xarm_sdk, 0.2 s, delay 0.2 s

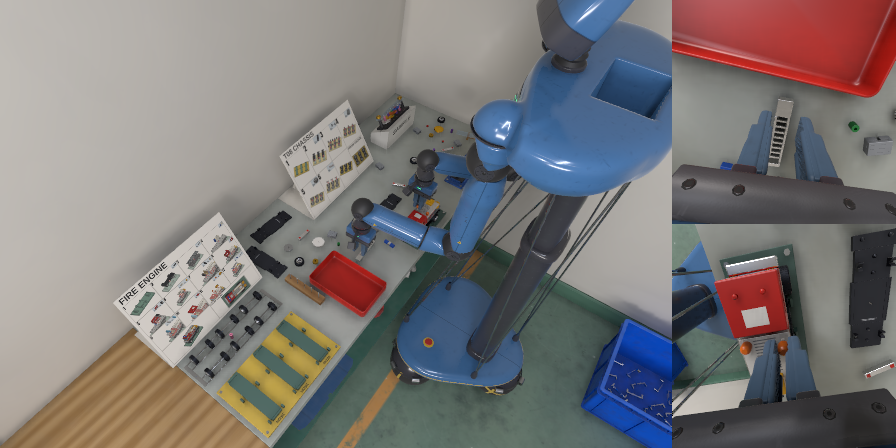R 321 13 123, 0 0 -100, 100 0 0, 11. L 399 281 65, 0 0 -100, 100 5 0, 27. Base. Camera -128 1117 1444, 38 -50 -78, -80 -61 0
right.set_servo_cartesian([321.2, 13.2, 123.4, -179.8, 0.1, 89.9])
right.set_gripper_position(100)
left.set_servo_cartesian([399.0, 281.3, 64.9, -180.0, 0.0, 92.7])
left.set_gripper_position(245)
base.move(0.0, 0.0, 0.0)

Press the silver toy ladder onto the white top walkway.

right.set_servo_cartesian([321.5, 13.1, 119.6, -179.8, 0.1, 90.0])
right.set_gripper_position(1)
left.set_servo_cartesian([399.0, 280.9, 51.4, -180.0, 0.0, 92.6])
base.move(0.0, 0.1, 0.0)
